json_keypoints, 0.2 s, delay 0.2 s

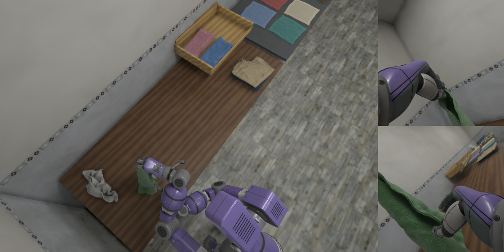R 587 33 237, 97 21 -12, 22 -97 7, 48, tips 15 15 124, 21 78 125, 4 78 125, -13 80 121. L 659 43 498, 73 24 -64, -61 -20 -77, 0, tips 14 -39 125, 22 -49 125, 6 -49 125, -12 -46 122. Base. Camera 312 140 1583, 24 -33 -91, -79 -62 2
{"right": {"points": [470.3, 7.6, 252.1, 579.2, 66.0, 235.0, 594.2, -0.1, 239.7], "thumb": [14.8, 15.5, 124.1], "index": [20.9, 78.4, 125.5], "middle": [4.3, 78.3, 125.2], "ring": [-12.9, 79.5, 121.5]}, "left": {"points": [570.8, 14.9, 574.8, 652.6, 41.2, 490.4, 664.8, 45.2, 505.8], "thumb": [13.6, -38.7, 125.4], "index": [21.7, -48.8, 125.2], "middle": [6.2, -48.8, 125.3], "ring": [-12.4, -46.5, 122.0]}, "base": [0.0, 0.0, 0.000]}

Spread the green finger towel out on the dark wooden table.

{"right": {"points": [497.4, 8.5, 248.8, 606.1, 67.2, 231.6, 621.2, 0.7, 236.2], "thumb": [14.9, 15.0, 124.1], "index": [20.9, 78.5, 125.5], "middle": [4.2, 78.5, 125.2], "ring": [-12.9, 79.4, 121.4]}, "left": {"points": [570.5, 15.0, 574.7, 652.2, 41.3, 490.2, 664.6, 45.4, 505.9], "thumb": [19.0, -74.1, 108.2], "index": [19.2, -30.5, 116.3], "middle": [5.2, -38.5, 119.8], "ring": [-12.4, -47.3, 122.0]}, "base": [0.2, 0.0, 0.000]}
